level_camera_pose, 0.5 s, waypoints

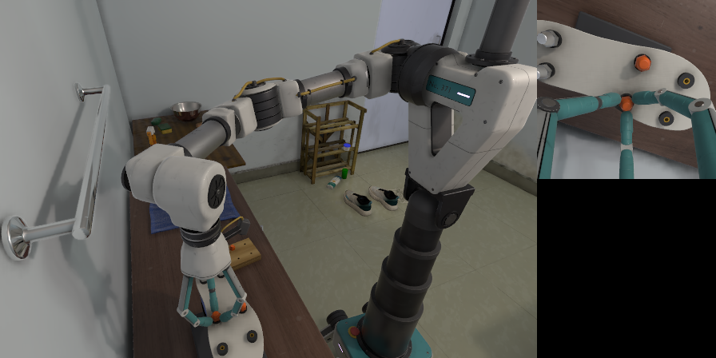R -103 523 342, 0 100 0, 25 -1 -97, 16, tips 0 -14 199, 13 7 199, -12 7 199. Base. Camera 701, 0 54 84, 100 0 0
R474631336500600500525499403016t500500500i500500500m500500500 B500500500

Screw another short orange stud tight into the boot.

R474631336501600499534499406027t500495500i504503500m495503500 B500501500
